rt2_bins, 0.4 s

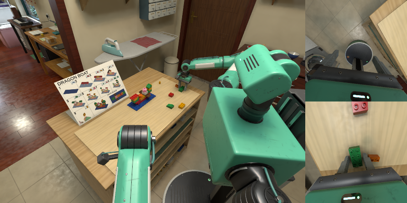R 194 -689 27, 0 0 -100, 86 -51 0, 44. L 412 176 253, 0 0 -100, 10 -99 0, 110. Base. Camera 354 414 792, 6 -76 -65, -99 -10 3

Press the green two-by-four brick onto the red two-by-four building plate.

0 128 128 128 128 128 128 207 128 128 128 128 128 128 0 128 128 128
